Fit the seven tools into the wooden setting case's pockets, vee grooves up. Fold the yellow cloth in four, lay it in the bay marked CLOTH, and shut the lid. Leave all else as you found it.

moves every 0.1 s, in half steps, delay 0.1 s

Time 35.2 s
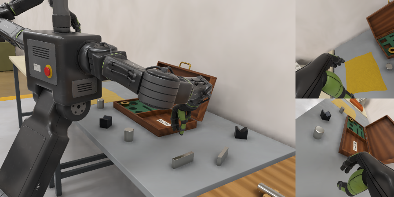C517 R535608496500600500461500592029t515525624i524569625m506569625r490541566l479540559e506547416 L394529637500600501433501425096t515512623i521394624m504394625r487393622l472396602e316518594

R537508407499466502500e485506490
R533508416499468502500e496502498
R526506439498476499500e500500500
R516502463498486499500e502500501
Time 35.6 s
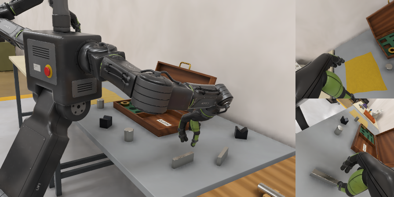C517 R541610480500600501443499582030t515524624i524569626m506569625r490541566l479540559e504548415 L394529636500600501433501425096t515512623i521394624m504394625r487393622l472396602e316517594

R508500484498492499500
hold
hold
hold
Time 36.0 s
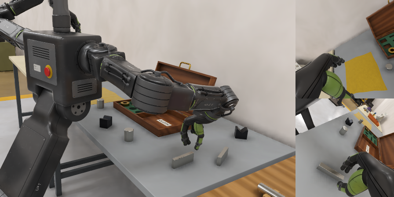C517 R543610476500600501439500579030t515524624i524569626m506569625r490541566l479540559e504548415 L394529636500600501433501425096t515512623i521394624m504394625r487393622l472396602e316518594

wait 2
R500500504
hold
R498500504
hold
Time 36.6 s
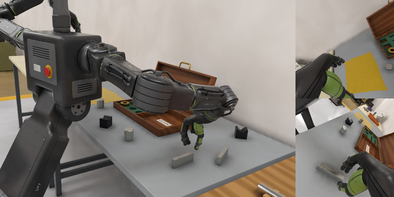C517 R543610477500600500439500579030t515524624i524569626m506569625r490541566l479540559e504548415 L394529636500600501433501425096t515512623i521394624m504394625r487393622l472396602e316518594

hold
R487508496
R471520490500498500500
R466528488
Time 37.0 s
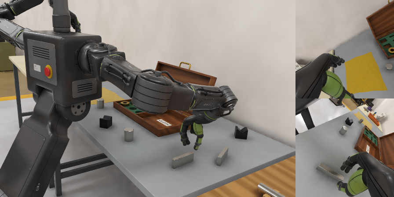C517 R540612476500600500439500579030t515524624i524569626m506569625r490541566l479540559e502548414 L394529636500600501433501425096t515512623i521394624m504394625r487393622l472396602e316518594

R470532489500498500500
R483534494
R495534497
R502528501
